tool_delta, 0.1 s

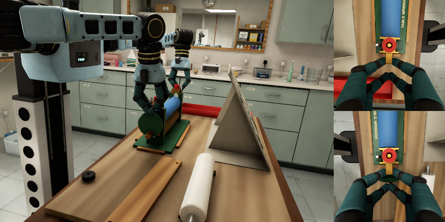R -33 177 633, 8 99 15, 96 -3 -28, 7, tips 18 -12 130, 19 12 131, -19 4 130, -19 -5 130. L 66 177 982, -1 99 -17, -96 3 26, 7, tips 18 10 130, 19 -13 130, -19 -6 130, -19 4 130. Base. Camera 340, 2 28 96, 100 -6 0

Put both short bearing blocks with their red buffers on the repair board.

R504499466500500500493t500525486i500463474m500466472r500535474 L494508476501500497493t500474484i500539472m500537469r500462468
